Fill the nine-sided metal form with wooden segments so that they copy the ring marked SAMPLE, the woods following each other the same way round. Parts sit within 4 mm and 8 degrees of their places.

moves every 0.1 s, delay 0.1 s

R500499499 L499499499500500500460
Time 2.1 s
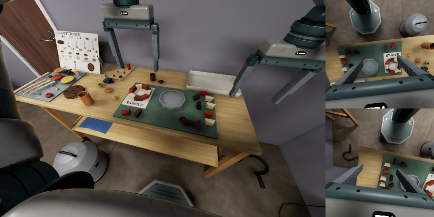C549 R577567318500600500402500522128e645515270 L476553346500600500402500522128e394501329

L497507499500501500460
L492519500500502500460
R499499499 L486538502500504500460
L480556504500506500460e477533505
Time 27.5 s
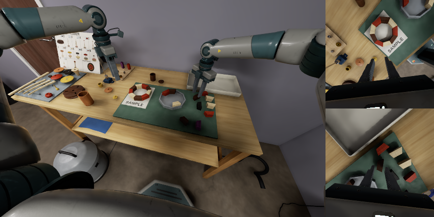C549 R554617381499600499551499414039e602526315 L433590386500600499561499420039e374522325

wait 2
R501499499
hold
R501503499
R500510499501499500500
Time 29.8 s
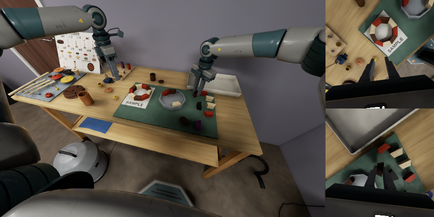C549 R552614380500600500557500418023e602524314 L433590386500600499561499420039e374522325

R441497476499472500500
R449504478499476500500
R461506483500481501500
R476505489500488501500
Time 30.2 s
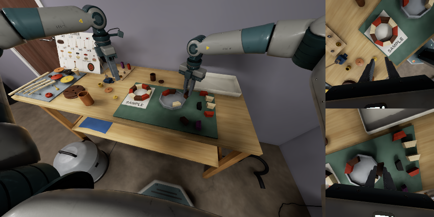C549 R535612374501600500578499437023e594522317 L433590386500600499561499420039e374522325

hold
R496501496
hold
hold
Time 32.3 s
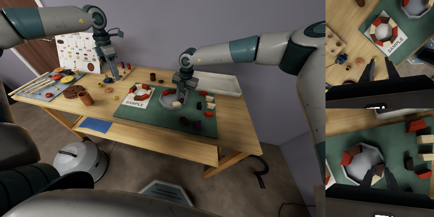C549 R528622370500600500584500446039e592527319 L433590386500600499561499420039e374522325

R501482500500501500500
R506479501500505500500
R514480501500511500500
R528485503500523500500
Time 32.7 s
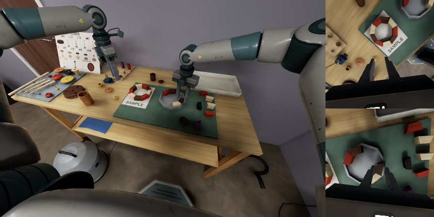C549 R529618370500600500583500445039e592525319 L433590386500600499561499420039e374522325

R542489505500534500500
R556493508500546500500
R565496509500553500500e530493485
R570498510500558500500e530494484
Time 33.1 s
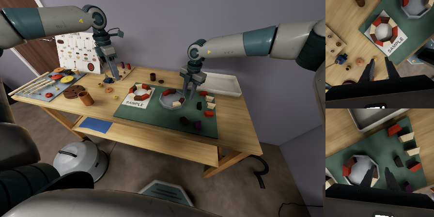C549 R539614372500600500562500422039e599522315 L433590386500600499561499420039e374522325

R572499511500559500500e529495484
R568502510500557500500
R563506509500552500500
R551510507500542500500
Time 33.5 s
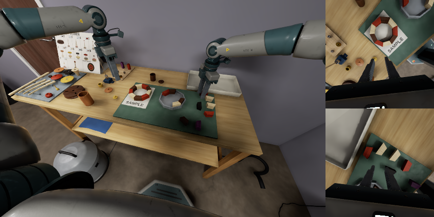C549 R561614376500600500504500400039e608520310 L433590386500600499561499420039e374522325

R539512505500532500500
R523509502500519500500
R512505500
hold
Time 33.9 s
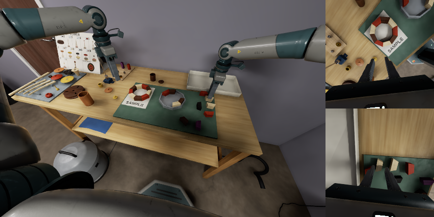C549 R574618378499600500465499406039e614521307 L433590386500600499561499420039e374522325

hold
hold
R500508499500500499500
R500515499
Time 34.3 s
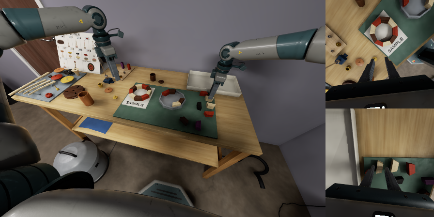C549 R575618378499600500462500407039e614522307 L433590386500600499561499420039e374522325

R500517499500499499500
R500514499
R500508499
R500504498501500500461
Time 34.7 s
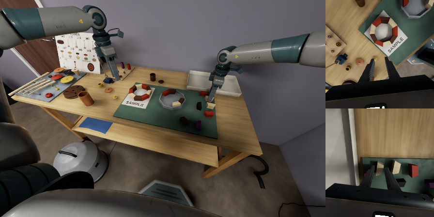C549 R575623378500600500463500407039e613524308 L433590386500600499561499420039e374522325

hold
hold
hold
R501499499
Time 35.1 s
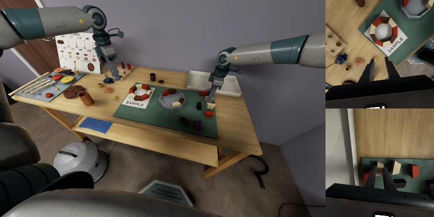C549 R575624378501600500463500407023e614524308 L433590386500600499561499420039e374522325

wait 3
R501490499
R499480499500499500500
R493470499500495500500
R483466499500489500500
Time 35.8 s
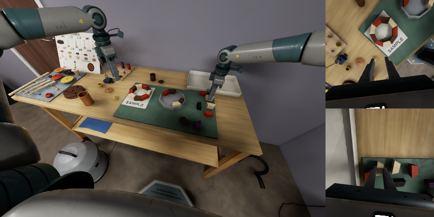C549 R575621378501600500463501407023e614523307 L433590386500600499561499420039e374522325

R466470499499477500500
R448476500499466500500
R431485501499454500500
R418493502500446500500
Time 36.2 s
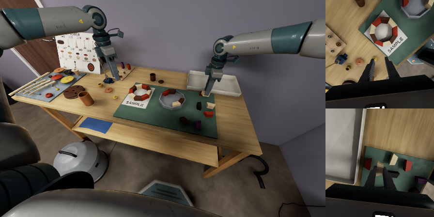C549 R564612378501600500488500401023e609519309 L433590386500600499561499420039e374522325

R411497502500442501500
R409499502500440501500e440513527
R408499501500439501500
R409499501500439501500
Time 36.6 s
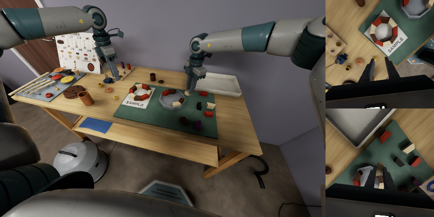C549 R537611379501600499548499412023e594521317 L433590386500600499561499420039e374522325

R413501501500442501500
R421504501500448501500
R436507501501458501500
R453508500501468501500
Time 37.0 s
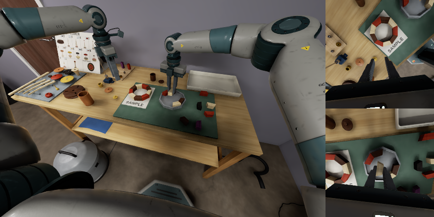C549 R510611380501600499590499456023e574526324 L433590386500600499561499420039e374522325

R472506499501480501500
hold
hold
hold
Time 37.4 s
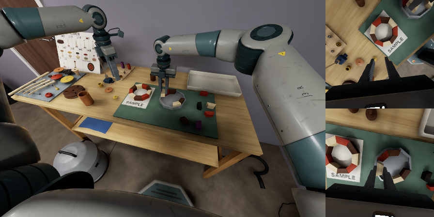C549 R501614381500600500597500478023e564530326 L433590386500600499561499420039e374522325

hold
hold
R501507500
R501515500500501500500
R500520500
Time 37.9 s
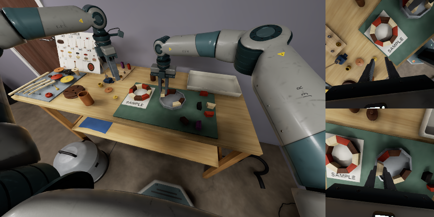C549 R501615381500600500598500478023e564530326 L433590386500600499561499420039e374522325

R500520501
R499516501
R498511502
R498506501
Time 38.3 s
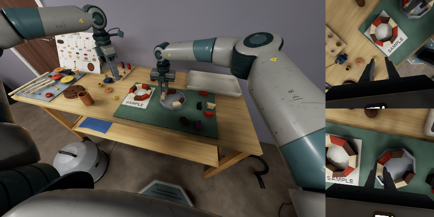C549 R500621381500600499597500477023e563534326 L433590386500600499561499420039e374522325

hold
hold
hold
R500501500500500501516
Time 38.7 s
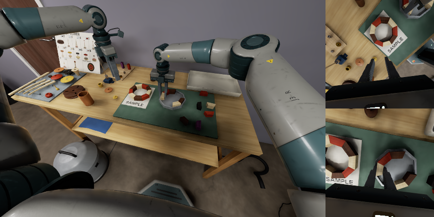C549 R500622382501600500597499477023e562536327 L433590386500600499561499420039e374522325

hold
R500500499
hold
R501496498
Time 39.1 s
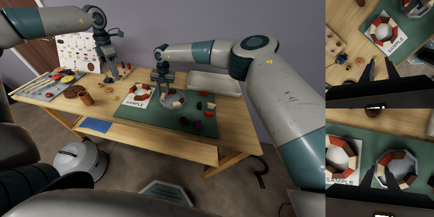C549 R500622382500600499597500477039e562536327 L433590386500600499561499420039e374522325

R502489498
R503482498500499500500
R508479495500495500500
R516480490500489500500
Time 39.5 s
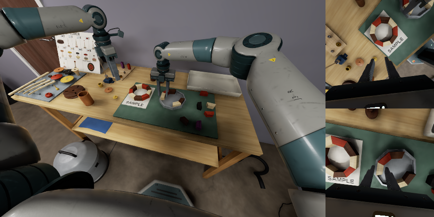C549 R500619382500600500597500478039e563535326 L433590386500600499561499420039e374522325

R532484482500477500500
R548488474500466500500
R564493466500454500500
R574496460500446501500e581494480
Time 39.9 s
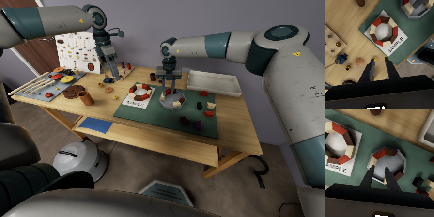C549 R510615377500600500600500503039e573530325 L433590386501600499561499420039e374522325

R580497456499441501500
R582498454499438500500
R583499454499437500500
R583500454499438500500
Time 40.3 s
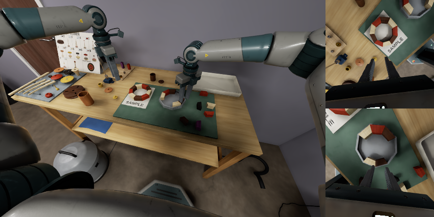C549 R531614366500600500584500554039e599528317 L433590386500600499561499420039e374522325

R579503457499441500500e572508456
R572507460499447500500
R558510467499457500500
R543513475499468499500
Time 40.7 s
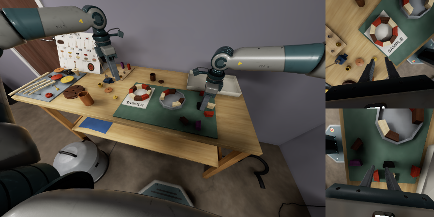C549 R557615351499600501528500596039e623530303 L433590386500600499561499420039e374522325

R526510484499480499500
R513506492
hold
hold
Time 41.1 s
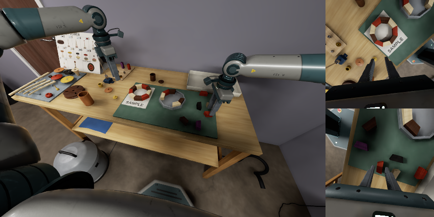C549 R566618346500600500506500600039e632533296 L433590387500600499561499420039e374522325

hold
hold
R500507499
R500514499
R500517499
